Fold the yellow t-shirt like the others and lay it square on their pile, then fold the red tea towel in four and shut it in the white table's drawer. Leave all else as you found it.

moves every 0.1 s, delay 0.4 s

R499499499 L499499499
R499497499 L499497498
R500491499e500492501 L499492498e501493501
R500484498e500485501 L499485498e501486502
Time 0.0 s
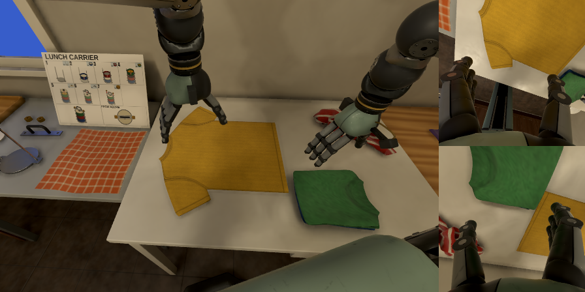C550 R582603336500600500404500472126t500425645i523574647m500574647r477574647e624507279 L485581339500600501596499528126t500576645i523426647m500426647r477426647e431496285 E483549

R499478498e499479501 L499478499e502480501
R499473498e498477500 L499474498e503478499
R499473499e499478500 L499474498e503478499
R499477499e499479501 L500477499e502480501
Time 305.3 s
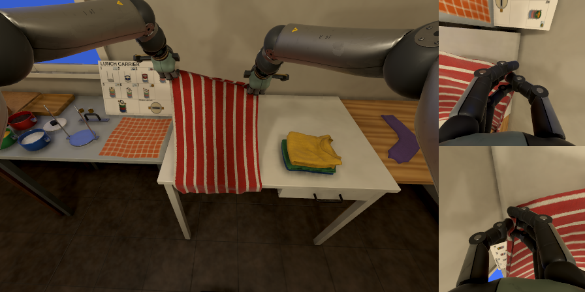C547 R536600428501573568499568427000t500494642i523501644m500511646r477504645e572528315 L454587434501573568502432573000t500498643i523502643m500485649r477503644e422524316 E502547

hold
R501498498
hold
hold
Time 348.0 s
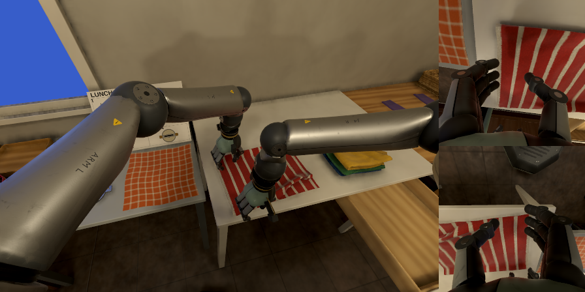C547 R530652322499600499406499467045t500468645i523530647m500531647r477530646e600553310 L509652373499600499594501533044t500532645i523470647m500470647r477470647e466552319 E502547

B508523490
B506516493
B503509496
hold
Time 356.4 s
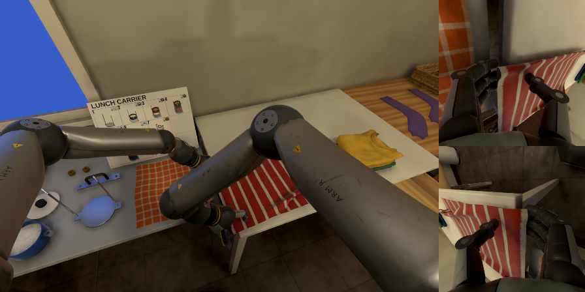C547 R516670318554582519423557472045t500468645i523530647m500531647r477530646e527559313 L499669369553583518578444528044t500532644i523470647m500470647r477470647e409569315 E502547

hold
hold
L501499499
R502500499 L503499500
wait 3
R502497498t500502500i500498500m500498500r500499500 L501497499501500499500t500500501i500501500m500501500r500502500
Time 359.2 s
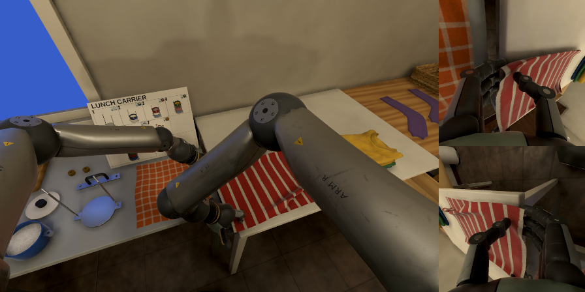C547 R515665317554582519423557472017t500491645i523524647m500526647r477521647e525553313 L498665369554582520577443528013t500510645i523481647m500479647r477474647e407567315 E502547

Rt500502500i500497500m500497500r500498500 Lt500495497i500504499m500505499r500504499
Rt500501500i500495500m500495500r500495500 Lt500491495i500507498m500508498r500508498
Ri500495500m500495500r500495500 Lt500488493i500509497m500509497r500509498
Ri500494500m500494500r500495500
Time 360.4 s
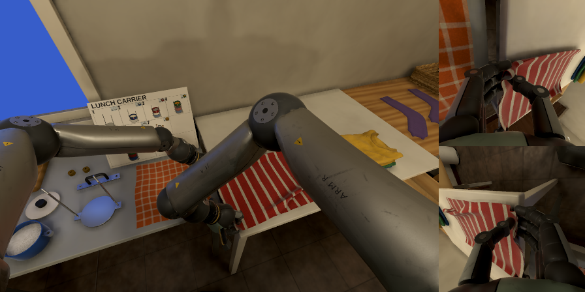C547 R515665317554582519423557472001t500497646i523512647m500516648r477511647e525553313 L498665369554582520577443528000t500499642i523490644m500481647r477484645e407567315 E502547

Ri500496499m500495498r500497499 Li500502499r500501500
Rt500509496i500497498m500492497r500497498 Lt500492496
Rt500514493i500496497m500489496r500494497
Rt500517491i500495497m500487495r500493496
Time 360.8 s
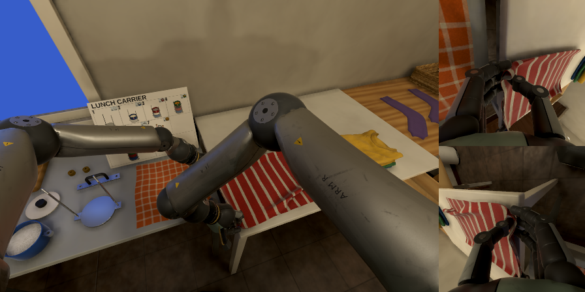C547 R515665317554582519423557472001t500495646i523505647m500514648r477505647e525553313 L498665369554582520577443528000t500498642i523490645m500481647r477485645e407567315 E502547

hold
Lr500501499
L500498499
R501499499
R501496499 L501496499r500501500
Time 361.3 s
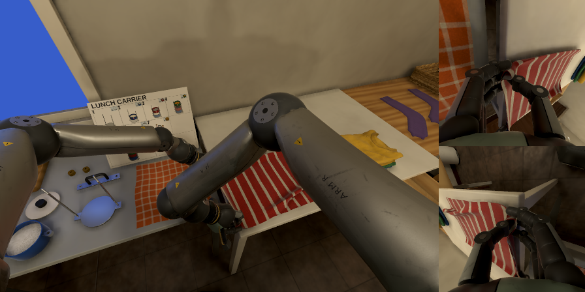C547 R515665317554582519423557472000t500496646i523499644m500514648r477502646e525553313 L498665369554582520577443528000t500498642i523490645m500481647r477485645e407567315 E502547

R503493500500499501500 L503493500500500501500
R505489500 L504488501
R507484501500499502500e511482504 L506483501499499502500
R508478502499499503500e511470502 L507478501499499503500
R511474503499499503500e516466502 L508474501499499504500
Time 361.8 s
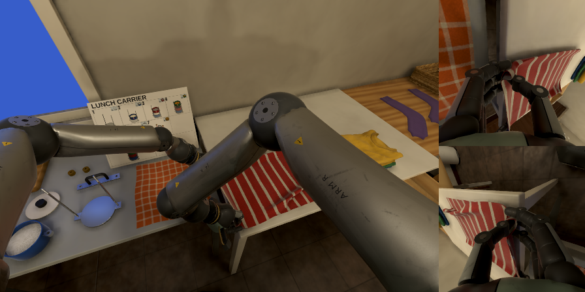C547 R515665317554582519423557472000t500497646i523497643m500514648r477502645e525552313 L498665369554582520577443528000t500498642i523490645m500481647r477485645e407566315 E502547

R513471504499499503500e523469503 L509472501498499504500
R514469505499498504500e527468502 L510469502498498504500
R516469506499496503500r500495498e521461496 L510469504499497503500
R518468506499495503500e522460493 L511468504499495503500m500511497
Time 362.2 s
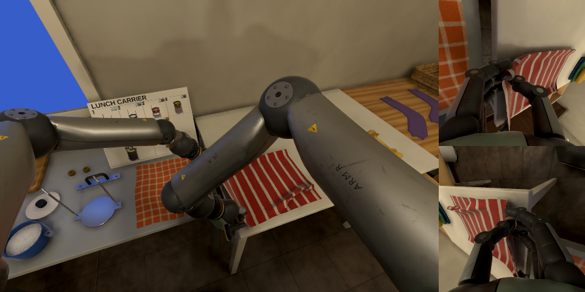C547 R518658318551584519421554470000t500497646i523497643m500515648r477502645e529544314 L500658370552583519578445529000t500498642i523490645m500481647r477485645e408562316 E502547

R519466508499495503500e530464493 L511466504499494503500
R522465510498494503500e538468493 L513464505499494503500
R524465511498493502500e540470491 L514464506498494503500
R524464512499493502500e540470487 L513463506499493503500
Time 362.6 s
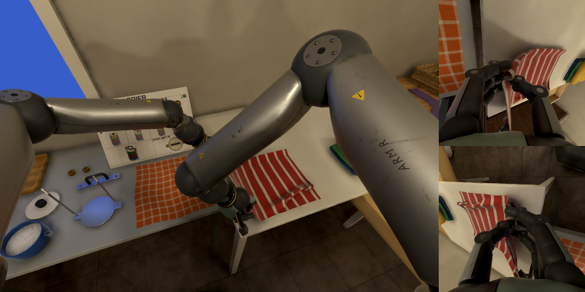C547 R524645321546587520420550467000t500497646i523497643m500515648r477502645e539528314 L503645371547586519580450533000t500498642i523490645m500481647r477485645e411553318 E502547

R523463512499493502500e538470483 L510463504499493503500
R520463511500493502500 L507463503499493502500
R517463511500491501500 L502463501500491501500
R514464511501489500500 L499464498501489500500
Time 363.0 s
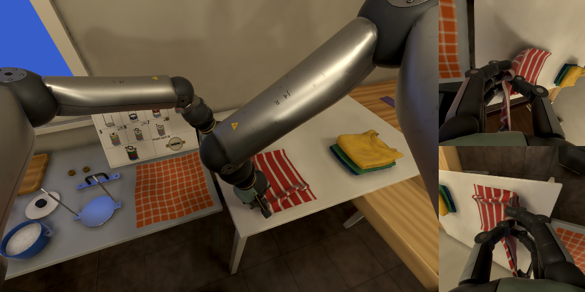C547 R533630325541589521422546458000t500497646i523497643m500515648r477501645e554513310 L509630373541589521578454541000t500498642i523490645m500481647r477485645e418544320 E502547

R512464511502487499500 L496464496501487500500
R512464512502485498500 L493463494502485499500
R512464513503485498500e523482476 L490464491502485498500
R510465512503486499500e521484475 L489465490502486498500
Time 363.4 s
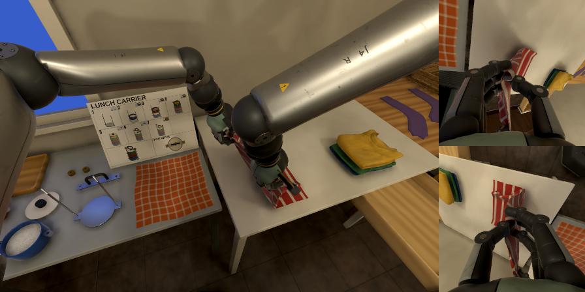C547 R541614331535590525426543448000t500497645i523497643m500515648r477501645e570501302 L511614375536590525574456551000t500498642i523490645m500481647r477485645e422535319 E502547

R507466512503486498500 L488465490502486499500e494479491
R505466512503485498500 L487467490502485499500
R502469511503485498500e521497485 L487469489502485499500t500492496
R500471510504485498500 L488472488503485499500e497481491
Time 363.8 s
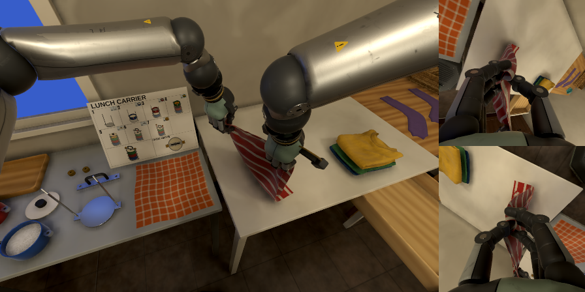C547 R547599337531589534439546435000t500497645i523497643m500515648r477500645e581492291 L508599373531589534561454565000t500498642i523490645m500481647r477486645e419528317 E502547

R498473510505486498500 L488473488504486499500e499473486
R496474509506486499500 L487474486505486499500e501466481
R495475508506485499500 L486475484506485499500i500503500e503463478
R495476508506485499500 L487476482506485499500e505463476
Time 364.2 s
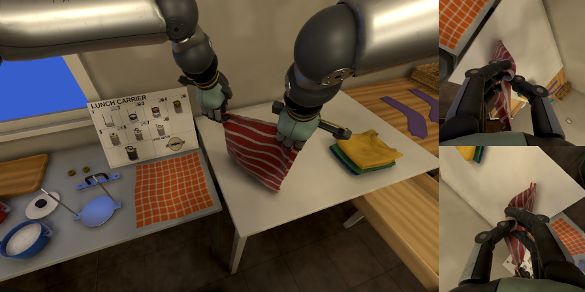C547 R549584342525587543456550425000t500498645i523497643m500515648r477500645e590488282 L503584369525587543544450575000t500498642i523490645m500481647r477486645e416519313 E502547

R494478509506485499500 L487478482505485499500i500503499r500501500e508464474
R493480510506486499500e517510498 L486480482504486499500t500491496e509466474
R493483508505488499500e517513504 L488484485504488499500e509472476
R494488506504491499500 L490489488503490499500m500512497e509479480
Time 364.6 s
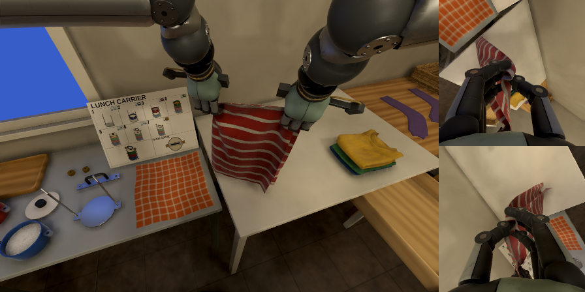C547 R547573347516583554475556421000t500498645i523497643m500515648r477500645e597486275 L497573364516582554525443578000t500498642i523490645m500481647r477486645e415505305 E502547

R495492504503494500500 L493492491502493500500t500491495i500503499r500502500e507485485
R496494501502497500500 L495494494501496500500e505491491
L497497496i500504499m500513496r500502499e502496497
R499499499 Le501499500
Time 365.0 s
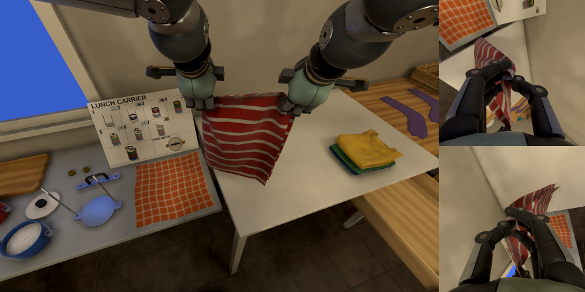C547 R544565352505578562493562422000t500498645i523497643m500515648r477500645e604490274 L491564357506578563508437577000t500497643i523491645m500480647r477486645e418490293 E502547

hold
Li500504498
hold
hold
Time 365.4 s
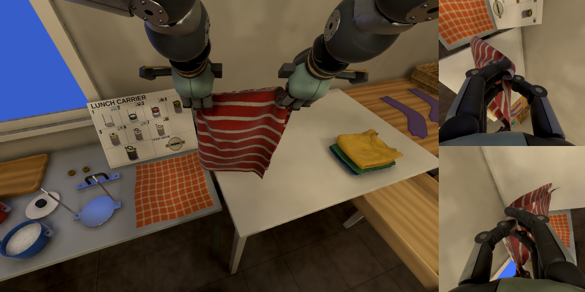C547 R543562353502576564497564424000t500498645i523497643m500515648r477500645e605490273 L489562355502577564502436576000t500497643i523490646m500480648r477486645e420485288 E502547

R499499498500499500500 L498499498
R498499498
hold
hold
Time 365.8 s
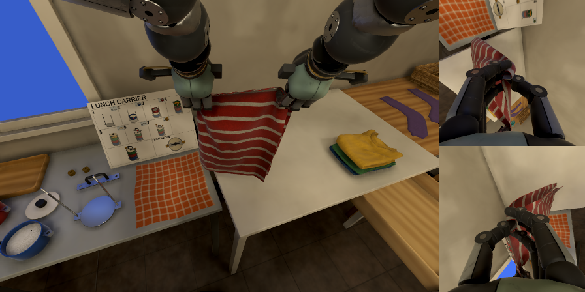C547 R543563353502577564497564424000t500498645i523497643m500515648r477500645e605490273 L489562354502577564502436577000t500497643i523491646m500480648r477486645e420485288 E502547

hold
hold
hold
L499500498
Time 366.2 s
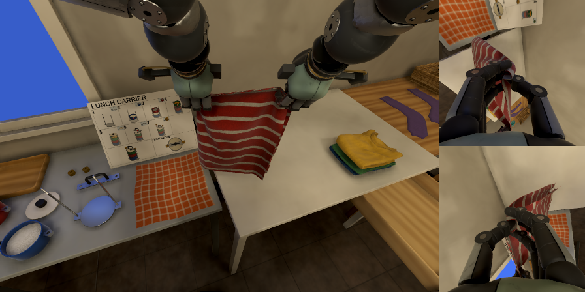C547 R542563353501577564498564423000t500498645i523497643m500515648r477500645e605490273 L489562354502577564502436577000t500497643i523491646m500480648r477486645e420485288 E502547

hold
hold
hold
hold
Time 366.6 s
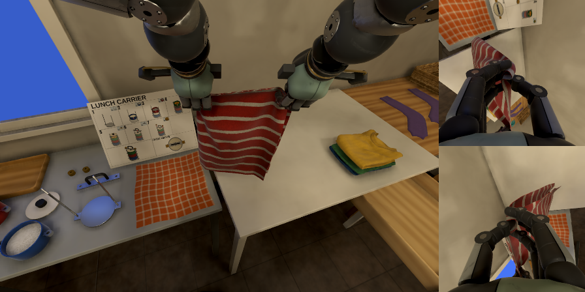C547 R542563353501577564498564423000t500498645i523497643m500515648r477500645e605490273 L489562354502577564502436577000t500497643i523491646m500480648r477486645e420485288 E502547

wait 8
B499497501
B498493502
B497489502
B496484503
B494479504
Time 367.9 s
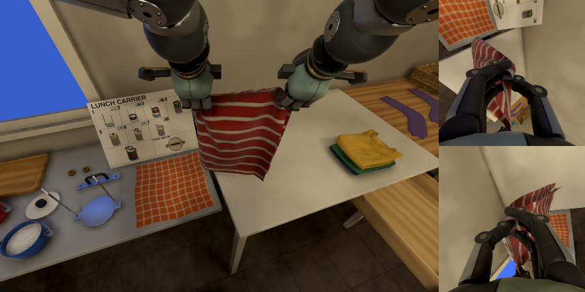C547 R542563353501577564498564423000t500498645i523497643m500515648r477500645e605490273 L489562354502577564502436577000t500497643i523491646m500480648r477486645e420485288 E502547

B493475505
B492471506
B491467507
B490463508
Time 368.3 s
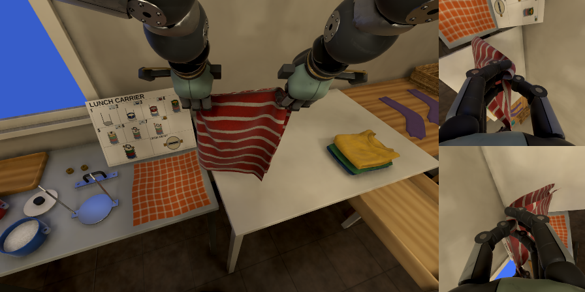C547 R543563353501577564498564423000t500498645i523497643m500515648r477500645e605490273 L489562354502577564502436577000t500497643i523491646m500480648r477486645e420485289 E502547

B489460509
B487455510
B486451510
B486448510
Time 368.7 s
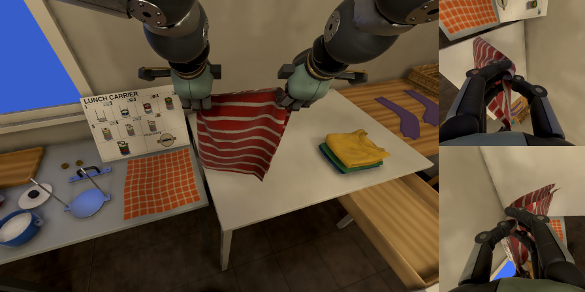C547 R543563353501577564498564423000t500498645i523497643m500515648r477500645e604490273 L489562354502577564502436577000t500497643i523491646m500480648r477486645e419485289 E502547

B486445511
B485442512
B484439513
B483437513
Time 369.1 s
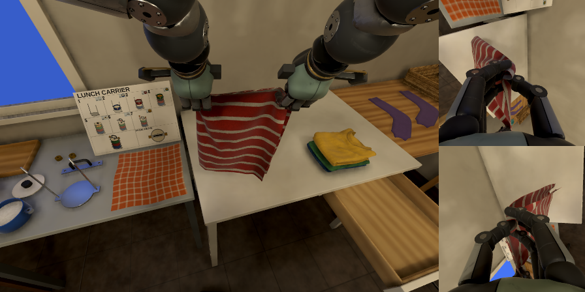C547 R543563353501577564498564423000t500498645i523497643m500515648r477500645e603490273 L489562354502577564502436577000t500497643i523491646m500480648r477486645e418485289 E502547

B482436514
B482434514
B482431514
B481430515
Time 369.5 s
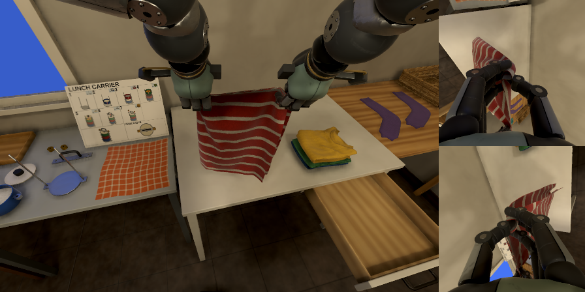C547 R543563353501577564498564423000t500498645i523497643m500515648r477500645e603490273 L489563354502577564502436577000t500497643i523491646m500480648r477486645e417485290 E502547

B481430515
R500499499 B481428515
B481428515
B481429515
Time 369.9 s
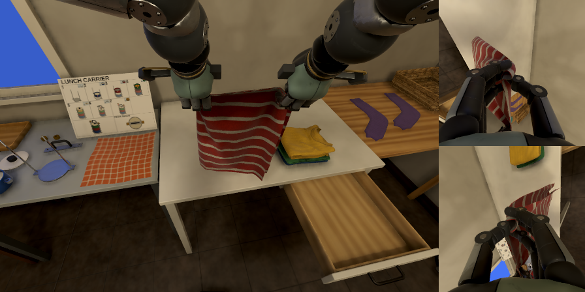C547 R543562353501577564498564423000t500498645i523497643m500515648r477500645e602490274 L489562354502577564502436577000t500497643i523491646m500480648r477486645e417485290 E502547

B480427515
B481429515
B481429515
B482431514
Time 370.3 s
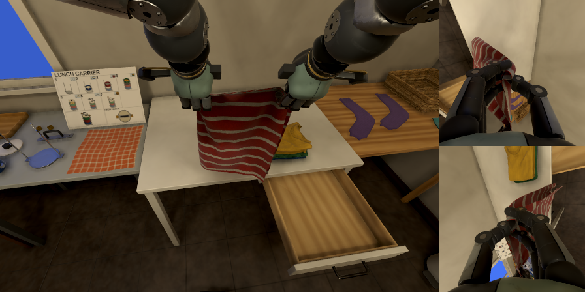C547 R543563353501577564498564423000t500498645i523497643m500515648r477500645e602490274 L489562354502577564502436577000t500497643i523491645m500480648r477486645e416485290 E502547

B482432514
L499499499 B482435514
B482435514
B483437513
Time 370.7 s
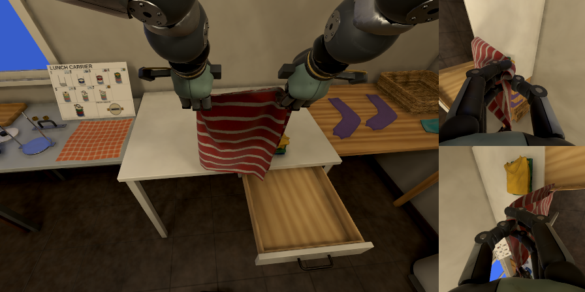C547 R543563353501577564498564423000t500498645i523497643m500515648r477500645e602490274 L489562354502577564502436577000t500497643i523491645m500480648r477486645e416485290 E502547

B484440512
B484441512
B485445512
B486449511
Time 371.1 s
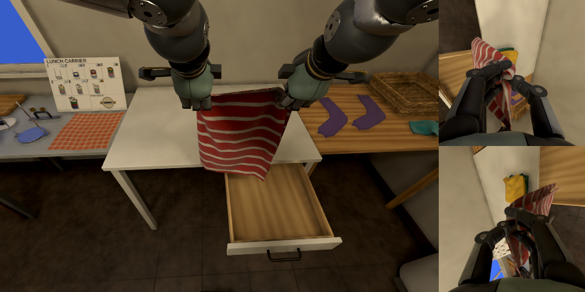C547 R543563353501577564498564423000t500498645i523497643m500515648r477500645e602490274 L489562354502577564502436577000t500497643i523491645m500480648r477486645e417485290 E502547

B487451510
B488455510
B488458509
B490463508
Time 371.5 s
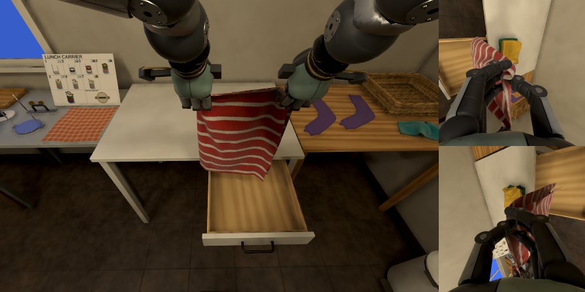C547 R542563353501577564498564423000t500498645i523497643m500515648r477500645e602490274 L489562354502577564502436577000t500497643i523491645m500480648r477486645e417485290 E502547

B491466507
B492471506
B493475505
B494479505
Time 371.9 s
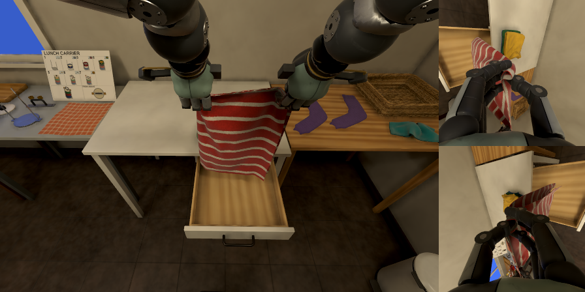C547 R542563353501577564498564423000t500498645i523497643m500515648r477500645e603490274 L489562354502577564502436577000t500497643i523491645m500480648r477486645e418485289 E502547

B495483504
B496487502
B498492501
hold
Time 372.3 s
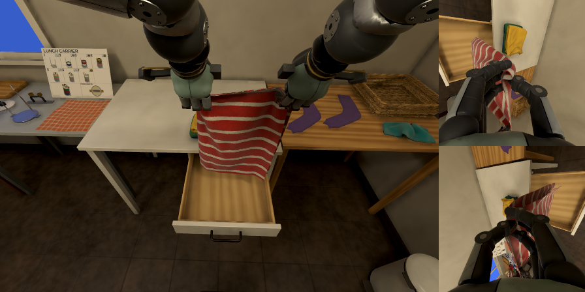C547 R542563353501577564498564423000t500498645i523497643m500515648r477500645e604490273 L489562354502577564502436577000t500497643i523491645m500480648r477486645e418485289 E502547

hold
hold
hold
hold
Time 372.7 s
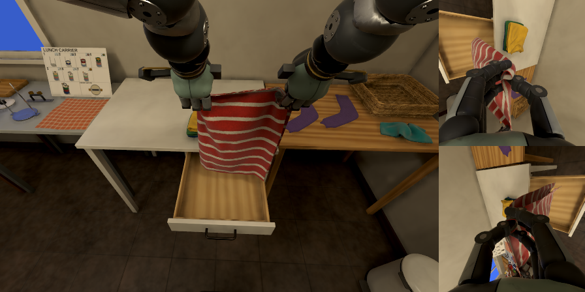C547 R542563353501577564498564423000t500498645i523497643m500515648r477500645e604490273 L489562354502577564502436577000t500497643i523491645m500480648r477486645e419485289 E502547

hold
hold
hold
hold
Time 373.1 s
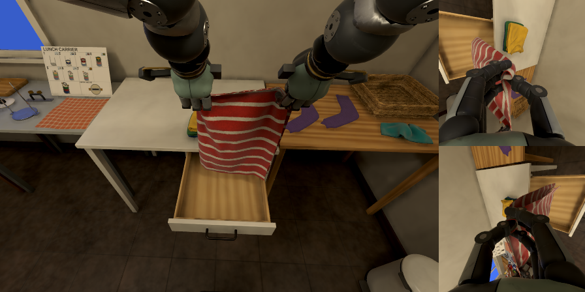C547 R543563353501577564498564423000t500498645i523497643m500515648r477500645e606490273 L489562354502577564502436577000t500497643i523491645m500480648r477486645e420485288 E502547

hold
hold
hold
hold
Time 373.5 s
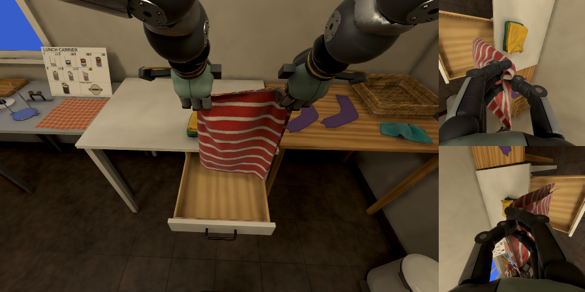C547 R543563353501577564498564423000t500498645i523497643m500515648r477500645e605490273 L489562354502577564502436577000t500497643i523491645m500480648r477486645e420485288 E502547

hold
hold
R498502497 L498502497499499500500
R497505495499499500500 L497505493498499500500
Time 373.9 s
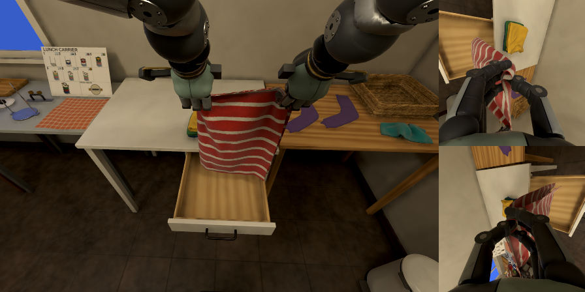C547 R543563353501577564498564423000t500498645i523497643m500515648r477500645e605490273 L489562354502577564502436577000t500497643i523491645m500480648r477486645e420485288 E502547

R495508493497498500500 L495509489497499500500
R493512490495498499500 L493512485496498500500
R491517487494497499500 L491517481495497500500
R490521486493496500500 L490521478493496500500
R490522485493496500500 L490523478492495500500
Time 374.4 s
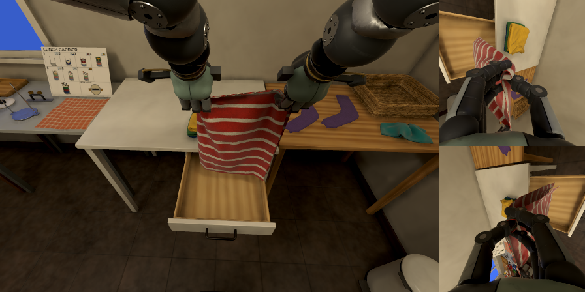C547 R542564352501577564499564423000t500498645i523497643m500515648r477500645e605491273 L488564353501578563502437578000t500497643i523491645m500480648r477486645e420486288 E502547

R492522485493496500500 L492523479493496500500
R493523485493497500500e497504509 L493523478494496500500e499505505
R493523484494497500500e495504509 L493523477494497500500e499505505
R492523483495497499500e495505511 L493523476494497500500e498505507
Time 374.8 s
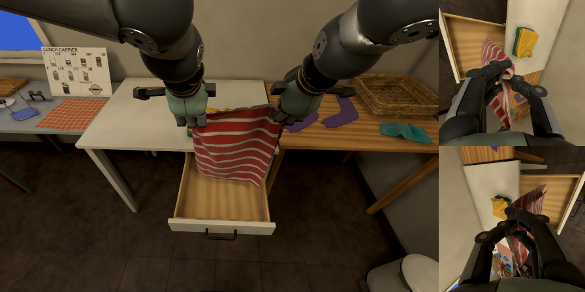C547 R539572348499582557503557418000t500498645i523497643m500515648r477500645e604492277 L485571346499582557498443582000t500497643i523491645m500480648r477486645e419487290 E502547

R493523483495498499500e495506512 L493524477494497499500e498507508
R493524484495498500500e496507512 L494524479495497499500
R494523486495497500500e497508512 L495523482495498500500
R497522490495497500500e497509512 L496522487495498500500
